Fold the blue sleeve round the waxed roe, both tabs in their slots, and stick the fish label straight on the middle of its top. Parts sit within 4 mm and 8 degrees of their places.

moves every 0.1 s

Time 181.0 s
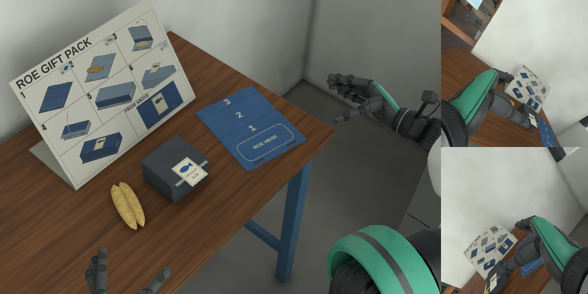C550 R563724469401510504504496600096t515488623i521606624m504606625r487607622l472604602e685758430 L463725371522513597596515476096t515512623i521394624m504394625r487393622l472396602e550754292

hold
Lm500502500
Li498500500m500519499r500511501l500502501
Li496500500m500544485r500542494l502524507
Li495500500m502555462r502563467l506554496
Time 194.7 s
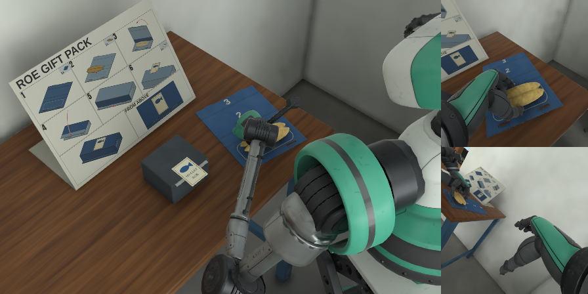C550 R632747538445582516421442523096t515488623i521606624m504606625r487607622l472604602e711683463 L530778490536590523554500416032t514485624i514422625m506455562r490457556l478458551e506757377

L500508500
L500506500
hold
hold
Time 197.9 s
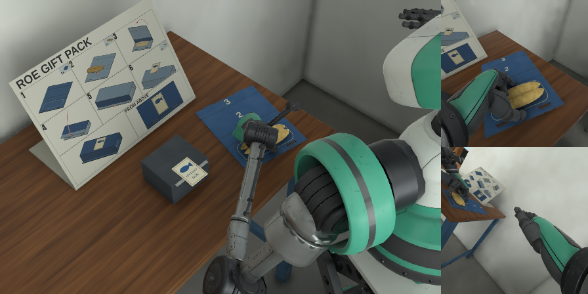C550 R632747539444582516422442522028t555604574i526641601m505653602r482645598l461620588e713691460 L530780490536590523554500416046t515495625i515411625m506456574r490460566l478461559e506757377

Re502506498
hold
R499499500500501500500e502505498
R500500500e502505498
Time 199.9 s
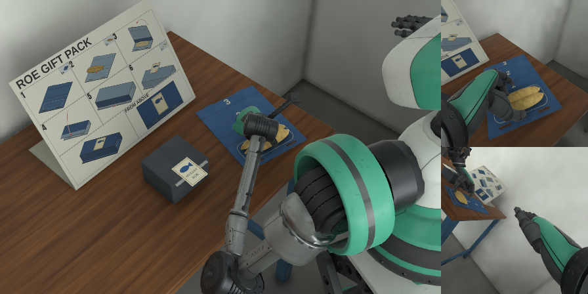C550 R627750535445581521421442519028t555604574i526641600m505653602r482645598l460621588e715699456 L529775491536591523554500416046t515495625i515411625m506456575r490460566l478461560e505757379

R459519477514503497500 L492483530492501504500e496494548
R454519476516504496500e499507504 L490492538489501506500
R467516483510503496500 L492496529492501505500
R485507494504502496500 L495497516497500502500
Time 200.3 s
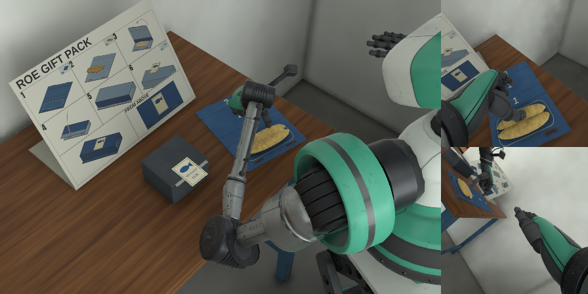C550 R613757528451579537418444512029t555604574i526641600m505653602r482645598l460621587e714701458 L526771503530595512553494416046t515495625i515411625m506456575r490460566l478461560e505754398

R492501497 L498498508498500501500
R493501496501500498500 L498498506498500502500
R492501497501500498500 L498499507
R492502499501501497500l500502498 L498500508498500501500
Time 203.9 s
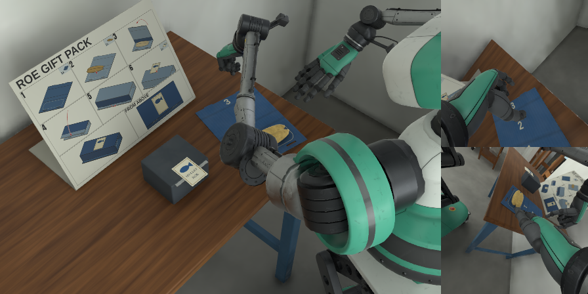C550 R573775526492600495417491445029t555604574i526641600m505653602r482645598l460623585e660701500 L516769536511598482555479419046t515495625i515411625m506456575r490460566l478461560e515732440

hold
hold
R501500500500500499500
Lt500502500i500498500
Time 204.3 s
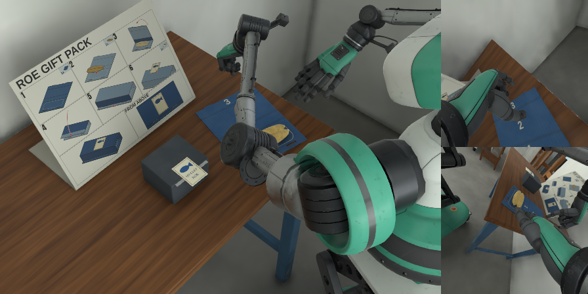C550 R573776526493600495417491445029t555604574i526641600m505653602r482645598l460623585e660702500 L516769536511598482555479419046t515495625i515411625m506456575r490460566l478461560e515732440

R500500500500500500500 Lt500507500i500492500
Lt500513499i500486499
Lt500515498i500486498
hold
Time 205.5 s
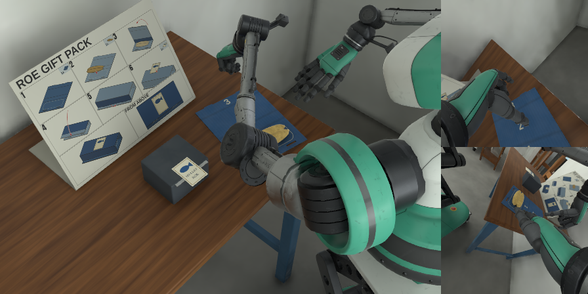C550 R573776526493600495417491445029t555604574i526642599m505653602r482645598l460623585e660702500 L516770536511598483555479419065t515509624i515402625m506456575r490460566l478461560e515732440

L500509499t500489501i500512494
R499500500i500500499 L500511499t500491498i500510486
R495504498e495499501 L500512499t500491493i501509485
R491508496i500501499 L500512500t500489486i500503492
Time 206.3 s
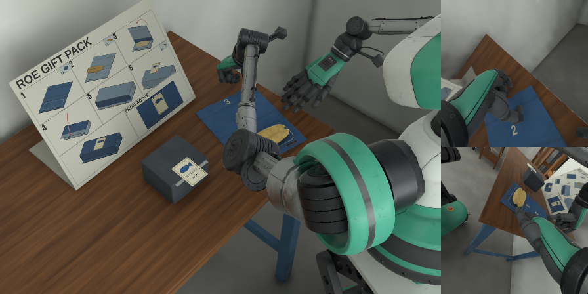C550 R565783523493600495417491445028t555604574i527641601m505653602r482645598l460623585e653705501 L516780535511598482555479419031t516486614i516424608m506457574r490460566l479461559e516735439

R491514496 L500509500t500500494i500498500
R495512498 L500507500i500499500
R498511499 L501506499t500499497m500499500r500499500
R499511499e495503499 L501506499
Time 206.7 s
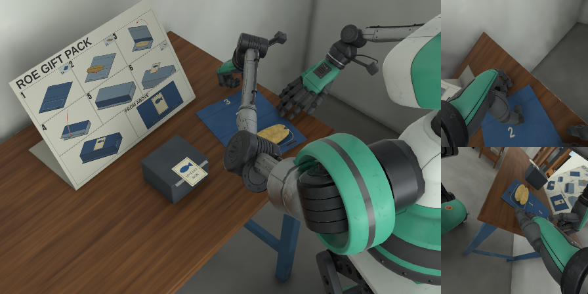C550 R563789522493600495417491445028t555604574i527641601m505654602r482645598l460623585e650709501 L516783535511598482555479419030t516484607i516422608m506457574r490460566l479461560e517736438

R500511500 L500506499
R501512500501499500500 L500506500
R501513499i500503496m499498502 L500507500
R500514499i500502497 L500508499
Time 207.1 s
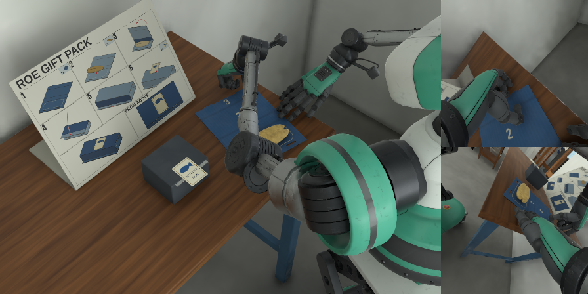C550 R563791522490599495418488445032t555604574i526643598m504657597r482646596l460623585e649711500 L516784535511598484555480419029t516484607i516423607m506456575r490460566l479461560e517736438

R500513499i500501497m499496505 L500508499
Ri501501498
Ri500497502r501498502
Ri501500499m500494508
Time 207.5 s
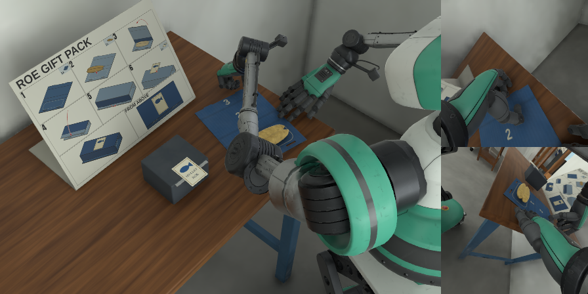C550 R563792522488599494418486445033t555604574i526644597m504658596r482647595l460623585e649712500 L516785535511598484555481419029t516484607i516423606m506456575r490460566l479461560e517736438

Ri501497502m500493509r501497503 Li500498503
Ri501497502m500492509 L502505497
Ri501500497m500491510 L503504495498500499500i499498503
Ri501502495m500491511r500498503 L504503494
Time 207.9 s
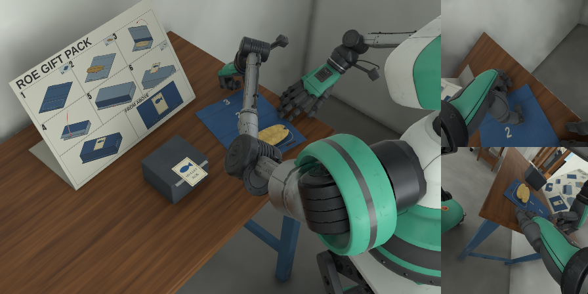C550 R563792522487599493418486445032t555604574i527644597m505657596r482645596l460623585e649712500 L516784535511598485555481419030t516484607i516421607m506456575r490460566l479461560e517737437

Ri501500497m499489513 L503502493
Ri501499498m499487514r500497503 L503502493
Ri500499500r500498502 L502503494
Ri499498504r500497502 L502504495
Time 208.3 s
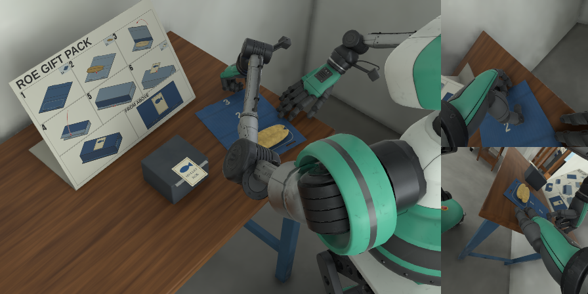C550 R563792522487599494418486445032t555604574i527644593m504657597r482645597l460623585e649712500 L518784532511598484555480419030t516484607i516421608m506456575r490460566l479461560e516739435

Ri499499504r501497503 L502504496i500501501
hold
Ri500500502m500487514r501497504
Ri500501500
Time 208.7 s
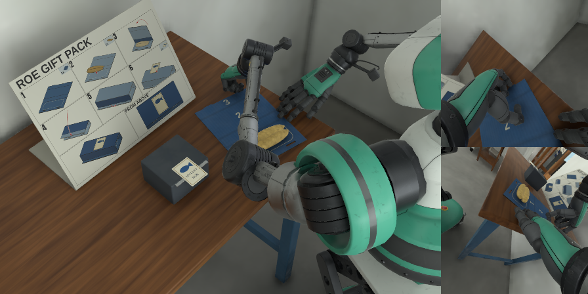C550 R563792522487599494418486445032t555604574i527644596m504657597r482644598l460623585e649712500 L518784531511598484555481419030t516484607i516421608m506456575r490460566l479461560e516739435

Ri500499501m500486515 Li500502500
Ri500501499r500498502 L500503499
Ri500499501m499485516 L500501499
Rm499484517 L500498499
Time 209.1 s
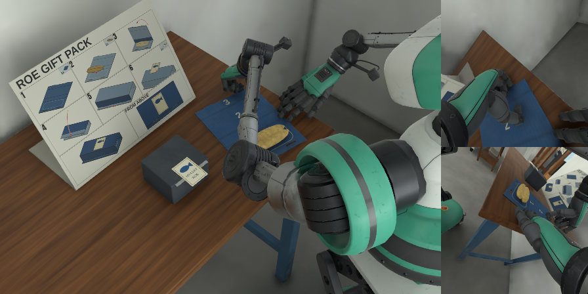C550 R563792522487599494418486445032t555604574i527644596m505657597r483644598l460623585e649712500 L518784531511598483555480419031t516484607i516420608m506456575r490460566l479461560e516739435

Ri500500499 L500496499
Ri499499501m499482519 L500494499i501504499
Rm499481519r500498502 L500493499
R501509499502500493500m499480520 L501491499
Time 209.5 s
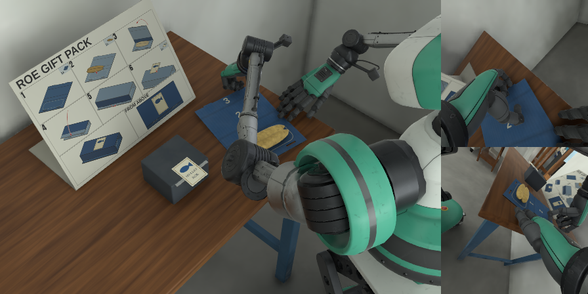C550 R563791522487599493418485444031t555604574i527643597m504656598r482644598l460623585e649712500 L518781531511598483555480419031t516484607i516420609m506456575r490460566l479461560e516739435

Rm499481519r500498502 L502489498
Rm499481519r500498502 L502488498i501505498
Rm499481519 L502487497i501506498
Rm499480519 L503486496i501507498
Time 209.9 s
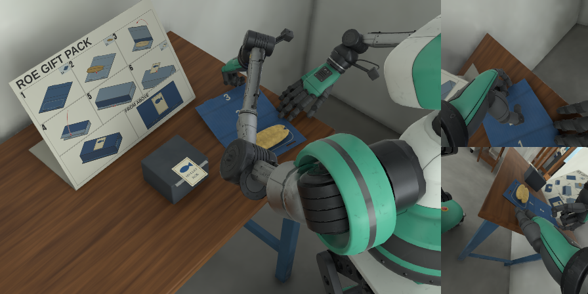C550 R563791522487599493418485444031t555604574i527643597m505656599r482643599l460623585e649712500 L519776530511598483555480419031t516484607i516419608m506456575r490460566l479461560e515738435

Rr500499502 L504485495
L505484494i501508498
Ri500501500r500501500 L504483494i500499500
Rm499480518r500502498 L504484494i499496501
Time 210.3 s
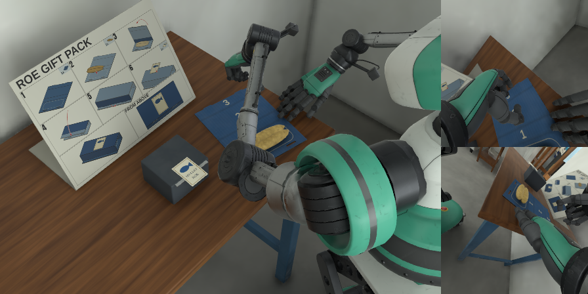C550 R563791522487599493418485445031t555604574i527643597m504656600r482642600l460623585e649712500 L521770527511598483555480419028t516484607i517426606m506456575r490460566l479461560e514738434

Ri500501499r501501499 L505486493e494499498
Ri500501498m499479519r501500500 L506487492
Rm499477520r500502498 L506487491
Ri500501499 L506487490
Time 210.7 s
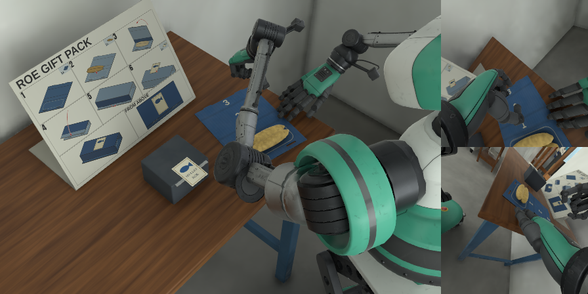C550 R563791522487599493418485445031t555604574i527644596m504655600r482643600l460623585e649712500 L524763523511598483555480419030t516484607i516422607m506456575r490460566l479461560e512738433

Rm499476520r500503497 L506489490
Ri500499501m499476520 L505492493
Ri500500499r500503496 L503496497
Ri500500499 L496503505
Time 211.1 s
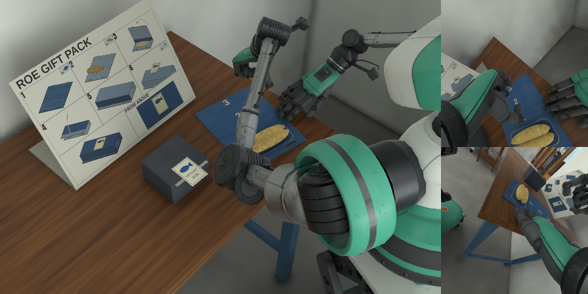C550 R562791522487599493418485445031t555604574i527644595m504655600r482643600l460623585e649712500 L526760520511598483555480419030t516484607i516422607m506456575r490460566l479461560e511739432

Ri500499501m499476520r500503495 L490508514
Rm499476521 L486509520
Rr500504494 L486510521e499487509
Rm499475521r500504493 L486517520e496487507
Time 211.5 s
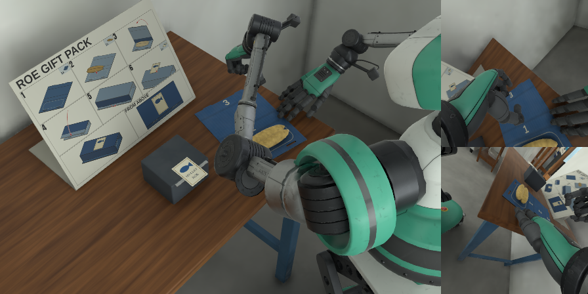C550 R562791522487599493418485445031t555604574i527644596m504655600r482643600l460623585e649712500 L521763527512598482555479419030t516484607i516422607m506456575r490460566l479461560e512735436

Rm499474522r500504493 L487523517e499492505
Rr500504492 L490522513
Ri500499501 L493516510
Rm499473522 L496509506
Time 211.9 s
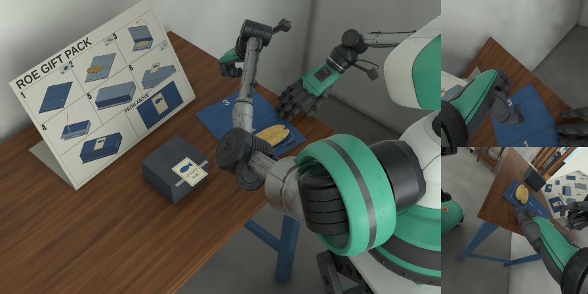C550 R562791522487599493418485444030t555604574i527643596m504654600r482646595l460623585e649712500 L517771532512598482555479419030t516484607i516422607m506456575r490460566l479461560e513733438

Ri500499501r500499502
Ri500499502m499473522r500501501
Rr500500502
Ri500500501r500498503
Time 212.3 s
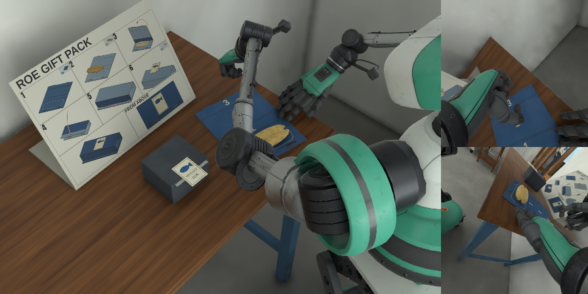C550 R562791522487599493418485444030t555604574i527643598m504654601r482647594l460623585e649712500 L517772533511598483555479419030t516484607i516422607m506456575r490460566l479461560e513733438

Rm499473522
Ri500500499 L499501502
L499502503
Ri501500500m500473522
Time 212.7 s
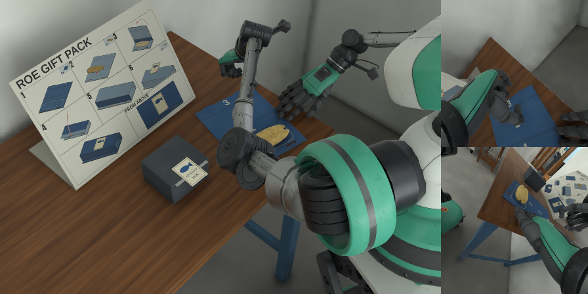C550 R562791522486599493418485444029t555604574i526642599m504654602r482645597l460623585e649712500 L517772533511598483555479419030t516484607i516422607m506456575r490460566l479461560e513733438

Ri501501498
Rm500474521
hold
Ri500502497 L499504501
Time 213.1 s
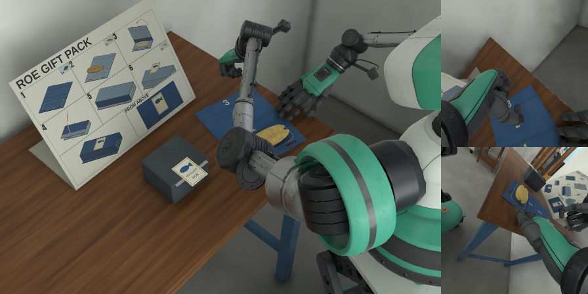C550 R562791522486599493418485444029t555604574i527642599m504654602r482645597l460623585e649712500 L517772533511598483555479419030t516484607i516422607m506456575r490460566l479461560e513733438

L498509501
L497516502500499500500
Ri501502496 L497522504
Ri501502496 L497523503500499500500
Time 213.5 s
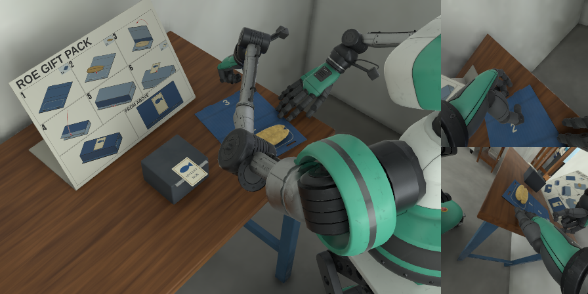C550 R562791522486599493418485444029t555604574i527642599m504654602r482645597l460623585e649712500 L516779534512598483555479419030t516484607i516422607m506456575r490460566l479461560e514734438

Ri501502495 L498521501
Ri501503494 L500515499
Ri500503494 L502509496
Ri499500500 L503504495
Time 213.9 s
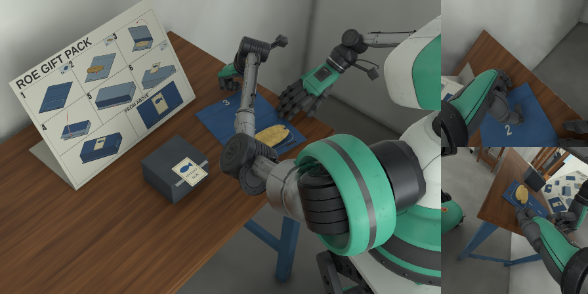C550 R562791522486599493418485444031t555604574i527645593m504654601r482645597l460623585e649712500 L516784533511598483556480420030t516484607i516422607m506456575r490460566l479461560e515736437

Ri499498504 L503503495
Ri500498504 L503503496
Ri500499502 L502503497
L502503498
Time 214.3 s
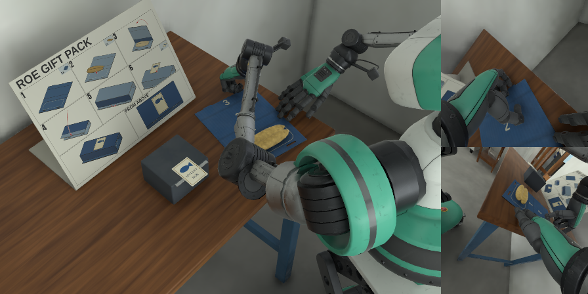C550 R562791522486599493418485444030t555604574i527644597m504654601r482645597l460623585e649712500 L518784531511598484556480419030t516484607i516422607m506456575r490460566l479461560e514738435

hold
Rm500474521
hold
L500502500
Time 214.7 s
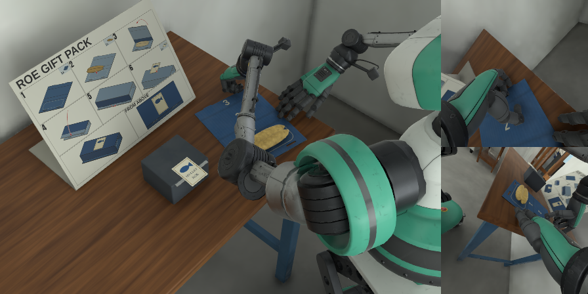C550 R562791522486599493418485444030t555604574i527644597m504654601r482645597l460623585e649712500 L518784531511598484556480419030t516484607i516421607m506456575r490460566l479461560e514738435

L500501500i500502501
L500499500
L500496500
Rm499475521 L500494500
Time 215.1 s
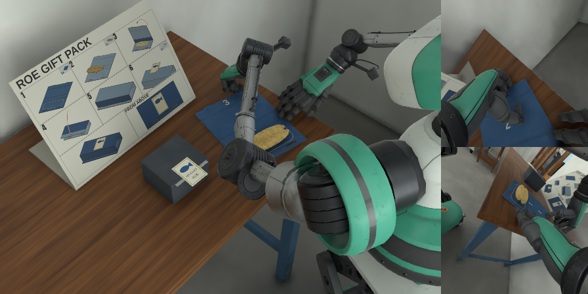C550 R562791522486599493418485444030t555604574i527644597m505654601r482645597l460623585e649712500 L518783531511598483556480420031t516484607i516420608m506456575r490460566l479461560e514738435

L501492500i501504500
L501491499
L501490499i501504499
Rm499474522 L502489499i501505498
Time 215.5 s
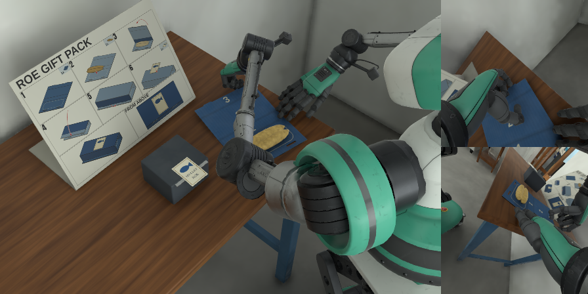C550 R562791522486599493418485444030t555604574i527644597m505654601r482645597l460623585e649712500 L518779530511598483556480420031t516484607i516420609m506456575r490460566l479461560e513737435

L503487498i500506498
L503485497i500506498
L503484496i500501499
R503512500 L503485495i500498500
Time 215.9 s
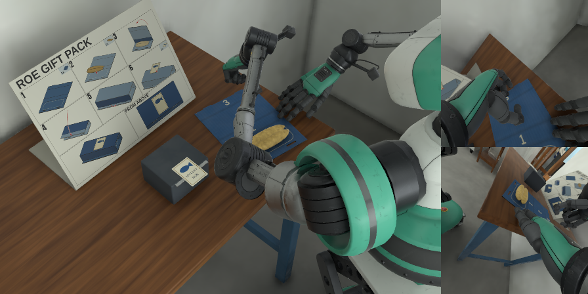C550 R562791522486599493418485444030t555604574i527644597m504654601r482645597l460623585e649712500 L520772528511598483556480420028t516484607i516425607m506456575r490460566l479461560e512737435

L504485495i500497501
Rm500474521 L505485494
L506485493
L506487492
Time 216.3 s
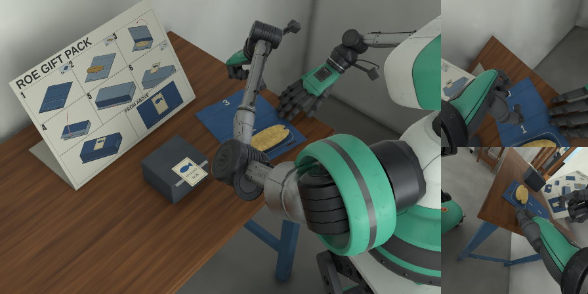C550 R562791522486599493418485445030t555604574i527644597m504654601r482645597l460623585e649712500 L522767526511598484556480420030t516484607i516422608m506456575r490460566l479461560e511737434

Rm500474521 L506488491e494499497
Rm500473521 L507489490
L508489490
L508490490
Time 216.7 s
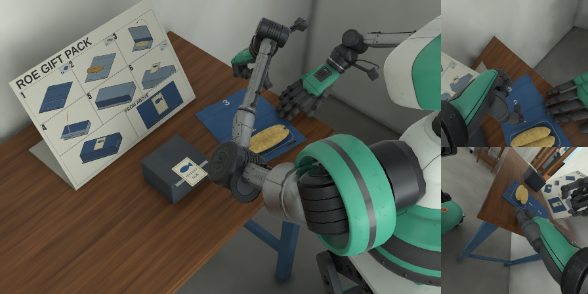C550 R562791522486599493418484445030t555604574i527644597m504653602r482645597l460623585e649712500 L525761520511598484556480420030t516484607i516422608m506456575r490460566l479461560e509737432

L508491489
L508492488
L509493488
L507495491
